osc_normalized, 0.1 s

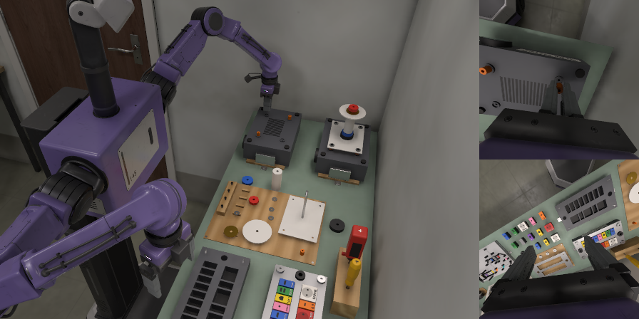R 369 -330 374, 0 0 -100, 29 96 0, 94. L 345 666 132, 0 0 -100, -1 100 0, 13. Base. Camera 628 -732 1092, -21 72 -66, 96 29 1

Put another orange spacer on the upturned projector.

[0.000, 0.000, 0.000, 0.000, 0.000, 0.000, -1.00, 0.001, 0.001, -0.044, 0.000, 0.000, 0.000, 1.00, 0.000, 0.000, 0.000]
